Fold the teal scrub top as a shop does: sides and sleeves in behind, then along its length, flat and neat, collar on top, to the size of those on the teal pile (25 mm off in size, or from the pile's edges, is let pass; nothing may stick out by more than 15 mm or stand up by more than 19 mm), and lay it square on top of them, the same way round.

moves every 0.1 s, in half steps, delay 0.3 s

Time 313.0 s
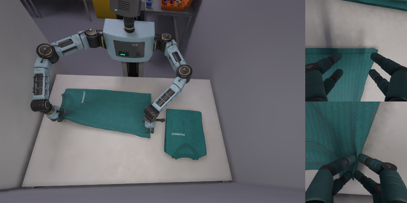C564 R365751331500600507504507400001t519494630i519511631m481502630r481486630e361677402 L515746321500600493504493400053t519534631i519465631m481466631r481534631e562678384

L497518537509500500500
L498512525
hold
L501502506
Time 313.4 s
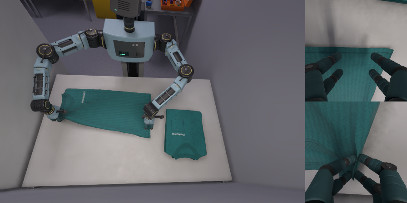C564 R365751331500600507504507400001t519494630i519511631m481502630r481486630e361677402 L514749328500600499504499400053t519534631i519465631m481466631r481534631e565679385

hold
hold
hold
L499506503
L497514503
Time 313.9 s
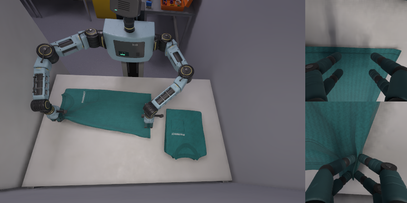C564 R365751331500600507504507400001t519494630i519511631m481502630r481486630e361677402 L514750330500600500504500400053t519534631i519465631m481466631r481534631e565680385

L495522502
L495528502
L492532501
L493532503
L493530503
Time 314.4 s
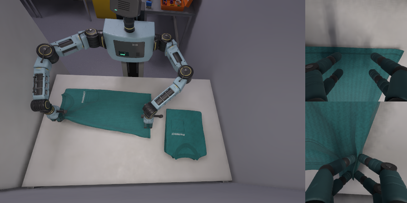C564 R365751331500600507504507400001t519494630i519511631m481502630r481486630e361677402 L513753330500600500504500400053t519534631i519465631m481466631r481534631e564681385

L495524502
L496516502
hold
hold
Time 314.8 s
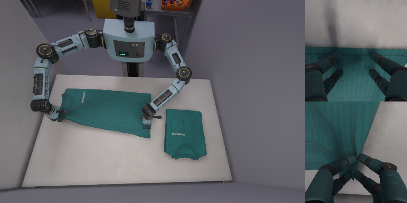C564 R365751331500600507504507400001t519494630i519511631m481502630r481486630e361677402 L511758330500600500504500400053t519534631i519465631m481466631r481534631e562684384

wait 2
L502500504
L502502504
hold
L501502502
hold
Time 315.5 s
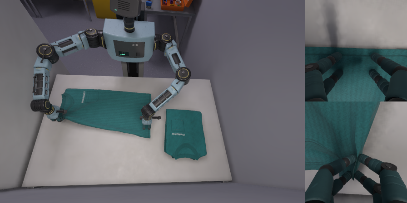C564 R365751331500600507504507400001t519494630i519511631m481502630r481486630e361677402 L511759330500600500504500400053t519534631i519465631m481466631r481534631e562684384

hold
hold
hold
L503502501
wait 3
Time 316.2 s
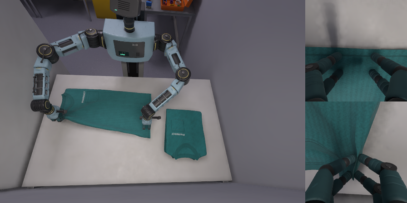C564 R365751331500600507504507400001t519494630i519511631m481502630r481486630e361677402 L511760330500600500504500400053t519534631i519465631m481466631r481534631e562684384

hold
L502502504
L502504504
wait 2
L501504502t500495500i500505500m500505500r500495500
hold
Lm500505500
Lt500495500i500505500m500505500r500495500
Lt500495500i500505500m500505500r500495500
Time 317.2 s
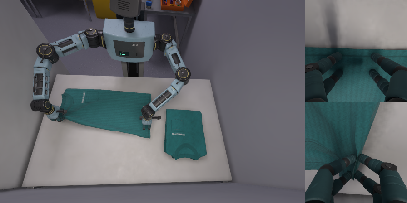C564 R365751331500600507504507400001t519494630i519511631m481502630r481486630e361677402 L511760330500600500504500400050t519533631i519467631m481467631r481533631e561685384

Li500505500m500505500r500495500
Lt500495500i500505500m500505500r500495500
Lt500496500i500505500m500505500r500495500
Lt500496500i500505500m500505500r500495500
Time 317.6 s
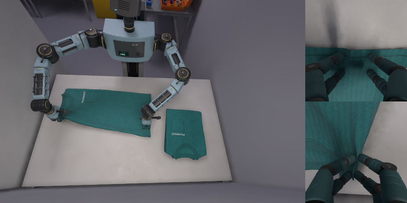C564 R365751331500600507504507400001t519494630i519511631m481502630r481486630e361677402 L511760330500600500504500400040t519527631i519471631m481471631r481528631e561685384

Lt500496500i500505500m500505500r500495500
Lt500496500i500505500m500505500r500495500
Lt500496500i500505500m500505500r500495500
Lt500496500i500505500m500505500r500495500
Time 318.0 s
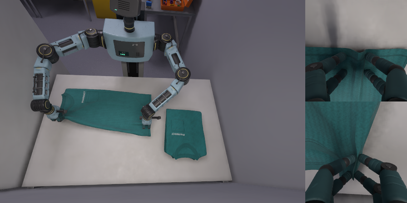C564 R365751331500600507504507400001t519494630i519511631m481502630r481486630e361677402 L511760330500600500504500400031t519522631i519475631m481475631r481523631e561685384

Lt500496500i500505500m500505500r500495500
Lt500496500i500505500m500505500r500495500
Lt500496500i500505500m500505500r500495500
Lt500496500i500505500m500505500r500495500
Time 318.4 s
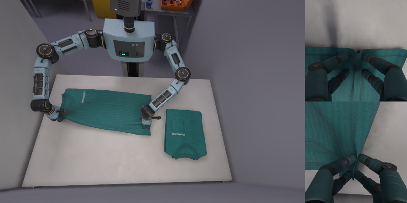C564 R365751331500600507504507400001t519494630i519511631m481502630r481486630e361677402 L511760330500600500504500400021t519518631i519480631m481480631r481518631e561685384

Lt500496500i500505500m500505500r500495500
Lt500496500i500504500m500505500r500495500
Lt500496500i500504500m500505500r500495500
Lt500496500i500504500m500505500r500495500
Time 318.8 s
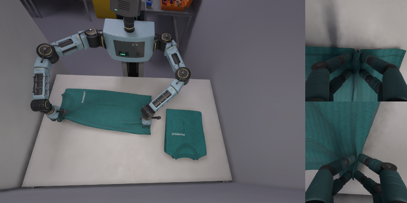C564 R365751331500600507504507400001t519494630i519511631m481502630r481486630e361677402 L511760330500600500504500400011t519513631i519485631m481485631r481513631e561685384

Lt500496500i500504500m500505500r500495500
Lt500496500i500505500m500506500r500495500
Lt500495500r500494500
Lt500494499i500506499m500502499r500493499
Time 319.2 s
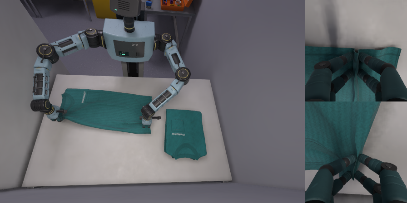C564 R365751331500600507504507400001t519494630i519511631m481502630r481486630e361677402 L511760330500600500504500400004t519509631i519489631m481489632r481508632e561685384

Lt500493497i500510496m500511495r500489495
Lt500482490i500527485m500528484r500473484
Lt500473483i500540472m500541471r500462470
Lt500471480i500542467m500544466r500459465
Lr500459466
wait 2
